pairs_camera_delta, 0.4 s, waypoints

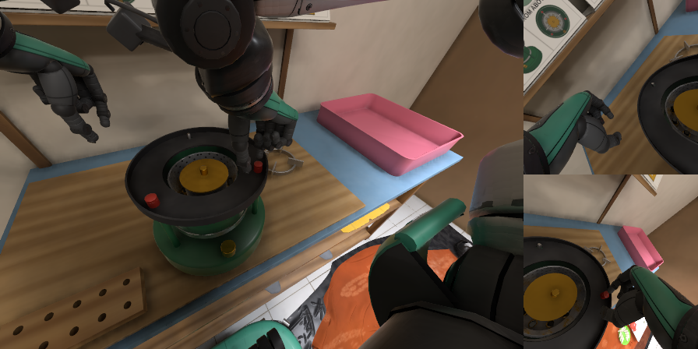R -14 -27 311, -6 73 68, 46 -58 67, 16, tips 15 25 124, 16 69 126, 6 43 74, -10 41 66, -21 39 59. L -268 -78 301, -8 71 70, 14 70 -70, 17, tips 15 -25 124, 15 -69 126, 6 -43 74, -10 -40 66, -21 -39 60. Base. Head -29 37. Camera 452, 7 -71 -70

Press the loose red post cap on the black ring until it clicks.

R: position x=-4 y=+13 z=+7 rotation rx=-0.2 ry=+1.2 rz=+4.0 grip=+1 thumb thumb_x=+0 thumb_y=+0 thumb_z=+0 index index_x=+0 index_y=+0 index_z=+0 middle middle_x=+0 middle_y=+0 middle_z=+0 ring ring_x=+0 ring_y=+0 ring_z=+0 little little_x=-1 little_y=+0 little_z=+0 | L: position x=+0 y=+0 z=+0 thumb thumb_x=+0 thumb_y=+1 thumb_z=+0 index index_x=+0 index_y=+0 index_z=+0 middle middle_x=+0 middle_y=+0 middle_z=+0 little little_x=+0 little_y=+0 little_z=+0 | base forward=+0 left=+0 turn_left=+0.0
